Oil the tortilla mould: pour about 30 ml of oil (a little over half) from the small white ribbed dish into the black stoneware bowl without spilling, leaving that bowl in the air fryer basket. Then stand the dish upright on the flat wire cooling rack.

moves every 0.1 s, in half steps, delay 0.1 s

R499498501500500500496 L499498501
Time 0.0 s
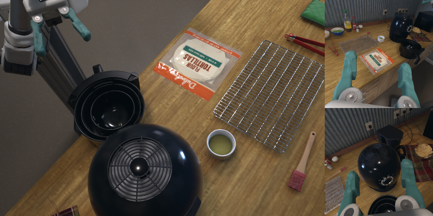C561 R450594336541535416412492453072e391644371 L500605511525522406404515478072e424551541

R514506499503498500500
R538518497506496500492
R562534495510492501500
R578550493511490502497
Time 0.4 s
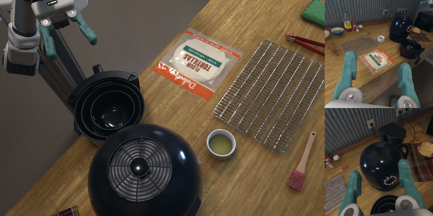C561 R456597335543538418413493451064e392644371 L500605511525522406404515478072e424551541

R585566494511490502500
R581578498511492502497
R572586502510492501500
R567592505508492500497e507534528
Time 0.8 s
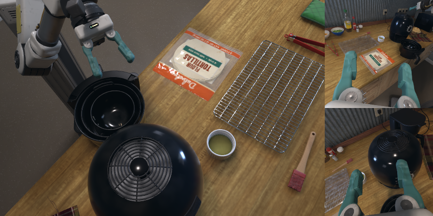C561 R473611333547545424416496445058e398648373 L501605511525522406404515478072e424551541

R560594509508494500500e487518517
R551598512510494501497e472502507
R548600509510492501500e473498502
R550600505510492501497e485500502
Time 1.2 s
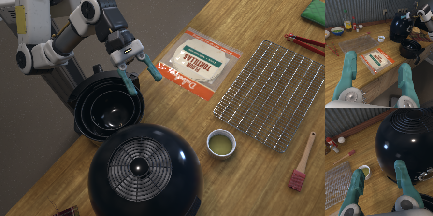C561 R486632334550550429419499442052e397652376 L501605511525522406404515478072e424551541

R554600501508494500500e500502503
R555598497508494500500e514508505
R558596491508494500500e526512508
R559594486507494501496e533512506
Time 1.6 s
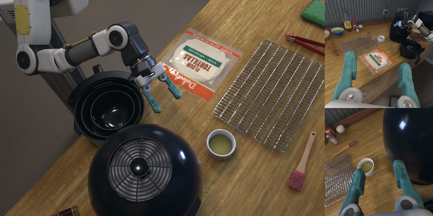C561 R498653334553555435421502438049e397653377 L501605511525522406404515478072e424551541

R560592485507494501500e538506503
R560592482507494501500e544502500
R560588479506494500500e550496500
R558584475506496500497e554492498
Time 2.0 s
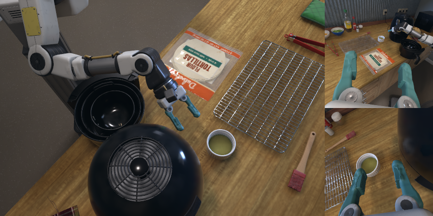C561 R511672330554558440424504435045e405654377 L501605511525522406404515478072e424551541

R552572480504496498500
R540554483504498498500 L496500502
R522532491
R507510495
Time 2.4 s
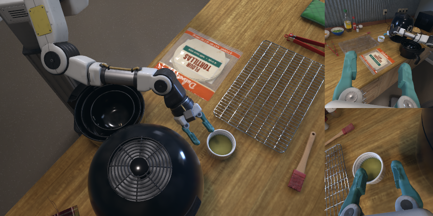C561 R521687325556560443425506434042e416652377 L501605511525522406404515478072e424551541

hold
hold
R499498501500498500500
R499498501
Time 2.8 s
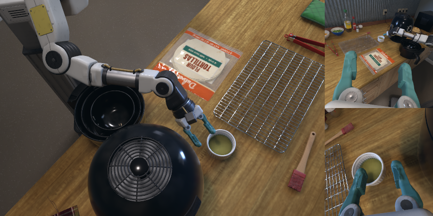C561 R522687325556560443425507434042e417652376 L500605511525522406404515478072e424551541

R500502500
R505518494
R514536488
R518550484
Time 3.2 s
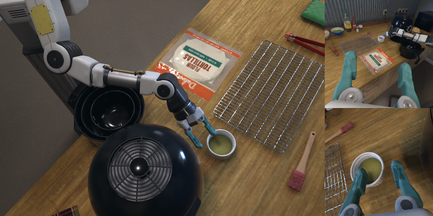C561 R523690324556560443426507433042e418651376 L500605511525522406404515479072e424551541

R518552481
R516544482
R512534487500500500460
R507520493500500500460
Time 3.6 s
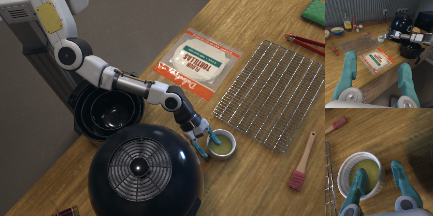C561 R527701320556561443426507433042e426649377 L501605511525522406404515478072e424551541

R501506496499500499460
hold
R497498500500500500461
hold
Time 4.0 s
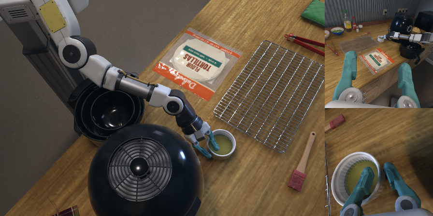C561 R528703319556560443426507433006e430649378 L500605511525522406404515478072e424551541

R499496501
hold
hold
hold
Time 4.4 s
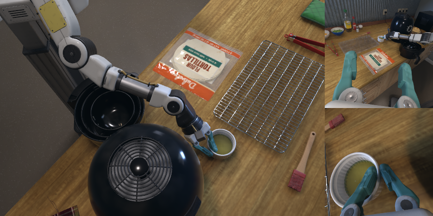C561 R528703319556561443426506433003e430648378 L501605511524522406404515479072e424551541

hold
R497494503
R496492504
hold
